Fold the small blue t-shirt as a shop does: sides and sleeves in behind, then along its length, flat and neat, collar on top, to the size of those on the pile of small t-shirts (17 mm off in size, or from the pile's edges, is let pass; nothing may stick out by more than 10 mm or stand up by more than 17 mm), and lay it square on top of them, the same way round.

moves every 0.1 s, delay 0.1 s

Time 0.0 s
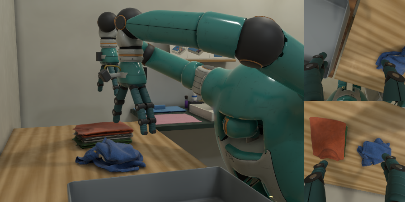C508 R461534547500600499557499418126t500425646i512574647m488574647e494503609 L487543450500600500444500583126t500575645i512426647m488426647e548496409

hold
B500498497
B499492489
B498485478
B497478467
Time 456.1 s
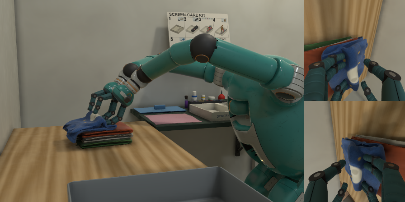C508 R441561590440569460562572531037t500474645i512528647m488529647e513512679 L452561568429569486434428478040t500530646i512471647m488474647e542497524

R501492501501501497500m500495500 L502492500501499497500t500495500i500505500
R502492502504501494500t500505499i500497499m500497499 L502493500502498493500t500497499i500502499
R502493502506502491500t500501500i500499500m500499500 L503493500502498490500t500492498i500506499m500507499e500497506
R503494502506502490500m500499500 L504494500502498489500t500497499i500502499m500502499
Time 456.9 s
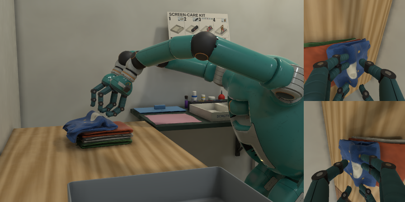C508 R444556593454584472576554535030t500476645i512524647m488524647e511507671 L456556568448584487421446471025t500521645i512478646m488480646e542496527

R505501504507502487500 L507501501504498487500
R505502505507502487500e497495482 L508501501505498487500m500499500
R506502504506501488500 L509503502505499487500
R507503504506501488500 L510503502505499486500
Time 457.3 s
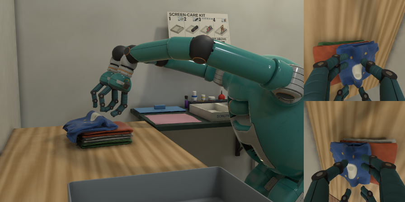C508 R446556595470593481586535537030t500476645i512523647m488523647e510505664 L459556569465593492413464466030t500524645i512477647m488477647e540500530

R507505505507502487500 L511505502504498486500
R507505505507502487500 L511506502504498487500
R506505504505501491500 L508504502503499490500
L504502501
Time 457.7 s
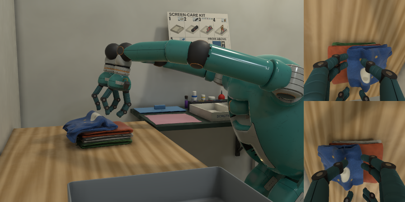C508 R450558597487599490591516538030t500476645i512523647m488523647e509506657 L464558570484599498409484462030t500524645i512477647m488477647e538504535

hold
L500500500
hold
hold
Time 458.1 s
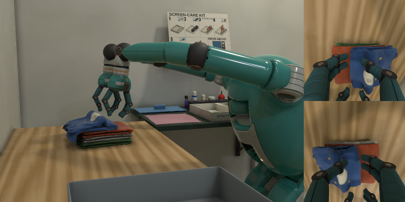C508 R450558597488599491592514538030t500476645i512523647m488523647e509507657 L465559570486599498409486462030t500524645i512477647m488477647e538504535

R501500500 L501500500 B501500500
R503500500 L503500500 B503500500
R506500501 L505500501 B506500500
R508500502 L507500502 B508499500
R510500503 L510500502 B510499500
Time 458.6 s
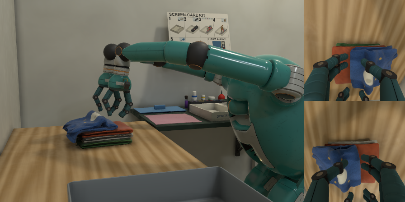C508 R451558597488599491591514538030t500476645i512523647m488523647e507506659 L465559570486599498409486462030t500524645i512477647m488477647e537503532

R512500503 L512500502 B512499500
R514500502 L514500503 B514499500
R514500502e504494511 L514500503 B515499500
R514500504 L515500503 B515499500
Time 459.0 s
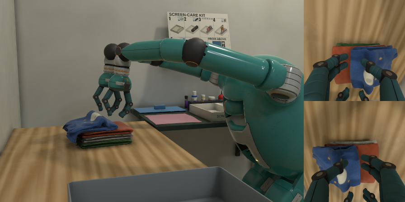C508 R451558597488599491591515538030t500476645i512523647m488523647e502505662 L465559570486599498409486462030t500524645i512477647m488477647e532500526

R515499504 L515500503 B515499500
R515499503 L515500503 B515499500
R514500502 L514500503 B514499500
R512500503 L511500502 B512500500
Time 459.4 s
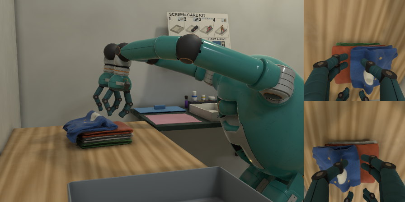C508 R451558597488599491592514538030t500476645i512523647m488523647e498504666 L465559570486599498409486462030t500524645i512477647m488477647e528497520

R510500502 L510499502 B510500500
R508499501 L509499502 B507500500
R506500501 L505500501 B505499500
L503500501
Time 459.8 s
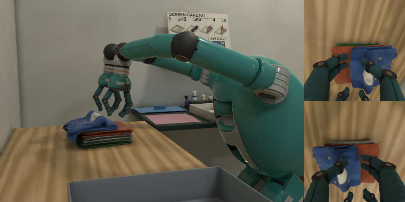C508 R451558597488599491592514538030t500476645i512523647m488523647e495503667 L465559570486599498409486462030t500524645i512477647m488477647e525496518

hold
hold
hold
R500500500
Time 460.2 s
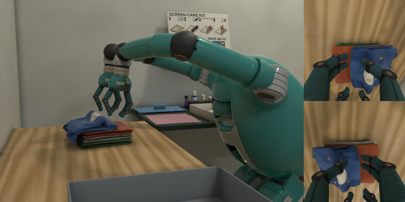C508 R451558597488599491592514538030t500476645i512523647m488523647e495503667 L466558570486599498409486462030t500524645i512477647m488477647e525496518

hold
hold
R497501498499500501500t500501500i500498500m500499500 L497501500500500501500t500498500i500502500m500502500
R494503495t500505500i500494500m500495500 L493503499500500502500t500495500i500505500m500506500
R494505494499500501500 L492505499500500502500i500505500
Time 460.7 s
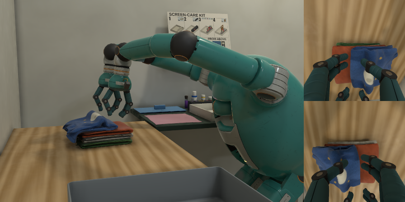C508 R450559597488599490591515537029t500477645i512522647m488523646e495504667 L465559570485599498409485462028t500523645i512478647m488478647e525496518

R494505495499500502500t500505500i500494500m500495500 L493505499500500502500t500495500i500505500m500505500
R495505497498500502500t500501500i500499500m500499500 L495505499500500503500t500497499i500503499m500503499
R496505498498500502500t500505499i500496499m500496499 L496506499500500503500t500492497i500506498m500507498
R498507499t500502500i500499500m500497500 L497507499t500498499i500502499m500502499
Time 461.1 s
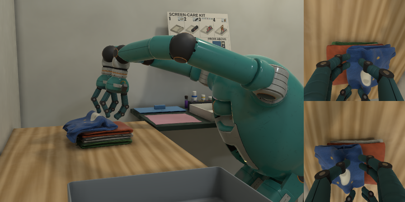C508 R448561595486598488591518537019t500482645i512517647m488518646e494505666 L462561570481598498409482462016t500517645i512484646m488484646e524498518

R498508499t500504499i500496499m500497499 L498508499t500495499i500504499m500505499
R498510499t500499500i500500501m500499500 L498510500t500504502i500498501m500498501
R499510499i500501500 L499511500t500499500i500501500m500501500
R499511500i500501500m500500501 L499511499t500503501i500498501m500497501
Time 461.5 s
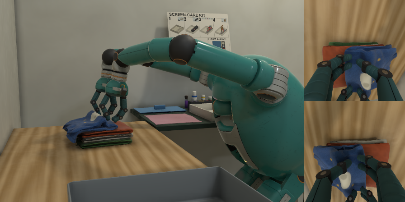C508 R447564594485598488591519537014t500484645i512515647m488515646e493507666 L461565570481598498409481462011t500515645i512486646m488487646e524500518

R499510500 L499509499t500502501
R499508499 L499507500
R500505499t500500501 L500505500
R500503500m500501500
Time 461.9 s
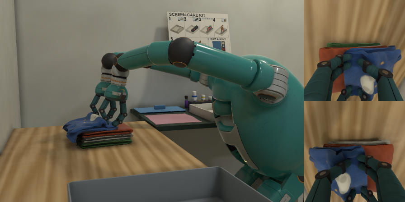C508 R447568594485598488591519537014t500483645i512515646m488515647e493508666 L461568570481598498409481462014t500516645i512485646m488486646e523501518

Rt500497501i500504501m500504500 Lt500503500i500496500m500496500
R498503500501500498500t500497500m500505500 L498502499500500499500t500504500i500495501m500495501
R497503499501500497500t500495500i500506501m500507501 L497502499501500497500t500506500i500493501m500492501
R497503499501500497500t500495500i500508501m500507501 L497502498501500497500t500506501i500493502m500492501
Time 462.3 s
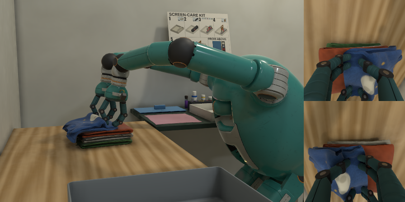C508 R446568594486598489591517537017t500482645i512516646m488517646e493509665 L460568569482598498409482462018t500518645i512484646m488484646e523502518

R497502499501500497500t500493500i500509501m500508501 L497502498501500497500t500507501i500491502m500491501
R497502499t500492500i500510501m500509501 L497502499501500497500t500507500i500490501m500491500
R496503499501500498500t500491501i500511501m500509501 L497502499t500508500i500489501m500490500
R496503499501500498500t500490501i500511501m500509501 L496502498501500498500t500509500i500489500m500491500
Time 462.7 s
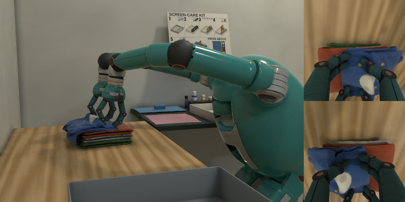C508 R445568594489599490592514538027t500478644i512522646m488523646e492509662 L459568569486599500409487461029t500523645i512478646m488476646e522503519

R496503499501500498500t500488501i500513501m500511500 L496502498t500511501i500487501m500491501
R496503499t500487501i500513501m500510500 L496502498500500499500t500510501m500493501
R496503499501500499500t500484501i500514501m500511500 L496502498500500499500t500511501i500488501
R496503499501500499500t500483502i500515501 L496501498500500498500i500497500m500499500
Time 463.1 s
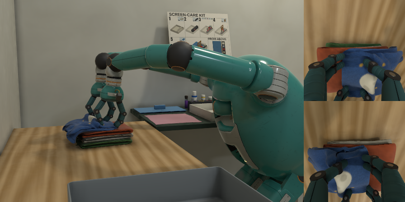C508 R444568593492599491592511538036t500475644i512526646m488530646e491510660 L458569568488599500408489461049t500532645i512466647m488466647e522505520

R496503499501500499500t500482502i500514501m500509501 L497501499t500497500i500504499m500504499
Rt500495501i500502500m500501500 L498500500t500487498i500511498m500509498
Rt500510499i500490499m500492499 L499500500501500500500t500496500i500505500m500503500
Rt500519497i500483498m500486498 Lt500495499i500504500m500505500
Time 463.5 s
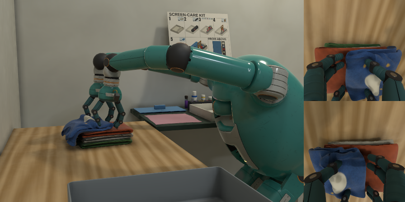C508 R443568593493599492592510538058t500463645i512538647m488537646e491510658 L457569568489599501408490462041t500528645i512470646m488471646e521505521

Rt500502500i500498500m500498500 Lt500504501i500499501m500498501
Rt500500501i500500501m500500501 L500500500t500504501
Rt500504500i500496500m500496500 Lt500505501
R501500500t500508499i500492499m500492499 Lt500504501
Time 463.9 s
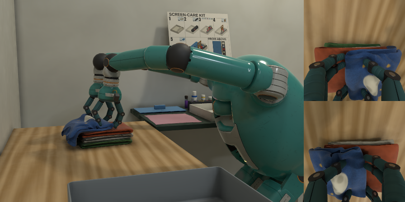C508 R443568593493599492592510538041t500472645i512531646m488530646e491510658 L457569568489599501408491461044t500531645i512470647m488470647e521505521

Rt500505499i500495499m500495499 L500500500
Rt500502500i500498500m500497500
hold
Rt500499501m500500501 L500500500t500501500
hold
R500501500500500498500 L500501500500500499500
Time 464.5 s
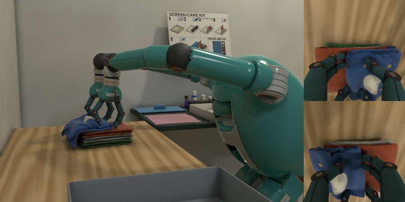C508 R443568593493599492592510538030t500477645i512524646m488525646e491510659 L457569568489599501408490461046t500533646i512470647m488470647e522505521

R501502500501500496500t500499500i500501500 L500502500501500496500t500500499
R501503500503500494500t500497501i500501501m500500501 L499503500502500494500
R500503501503500494500 L498503499503500494500
R500503500502500495500t500498501m500501500 L499503499502500495500t500499500i500502500m500501500
